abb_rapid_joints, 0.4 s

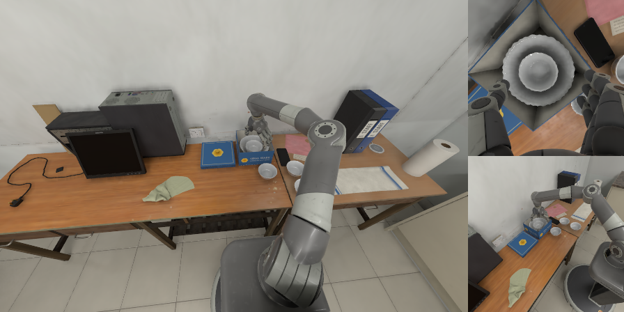R joints 37 67 69 73 134 -89 13, 770 -68 926, 14 -14 -98, -71 -70 0, 145, tips 0 -85 176, 30 81 178, 0 84 178, -30 79 179. Torso joints 734. Base. Head -5 48. Camera 19 150 1601, 67 -6 -74, -9 -100 0
MoveAbsJ [36.5,66.8,68.5,72.6,134.2,-89.5,13.0], vmax, fine, tool0;
g_MoveTo 144.9;
Set_thumb [0.0,-84.5,176.3];
Set_index [30.3,81.3,178.5];
Set_middle [0.0,83.7,178.0];
Set_ring [-30.3,79.3,178.6];
Set_torso [733.7];
Set_base [0.0,0.0,0.0];
Set_head [-5.1,48.0];

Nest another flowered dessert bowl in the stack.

MoveAbsJ [50.4,59.3,71.8,94.6,132.2,-83.2,17.6], vmax, fine, tool0;
g_MoveTo 145.8;
Set_thumb [0.0,-85.2,175.8];
Set_index [30.3,82.8,178.3];
Set_middle [0.0,83.4,178.1];
Set_ring [-30.3,83.5,177.6];
Set_base [0.2,0.0,0.0];
